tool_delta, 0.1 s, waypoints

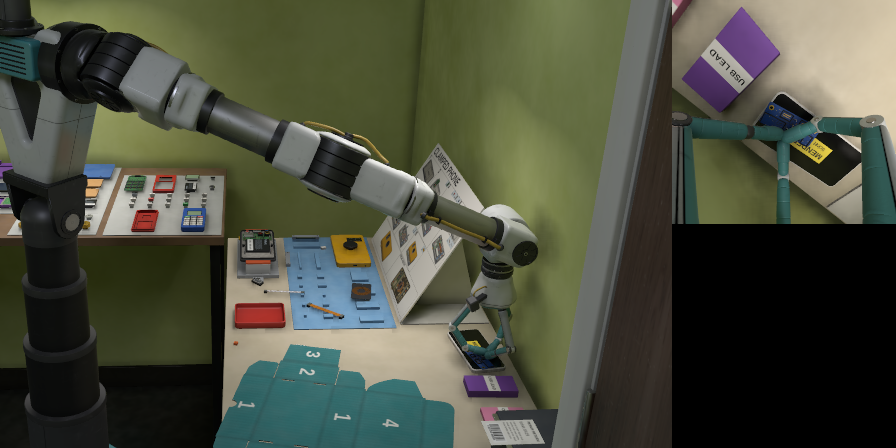R 328 884 1390, 0 100 0, -36 0 93, 0, tips 0 -7 167, 2 2 165, -8 4 166. Base. Camera 1677, 2 39 92, 100 -4 0

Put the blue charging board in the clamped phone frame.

R500500501500500498505t500496500i506503502m498502500 B500500500
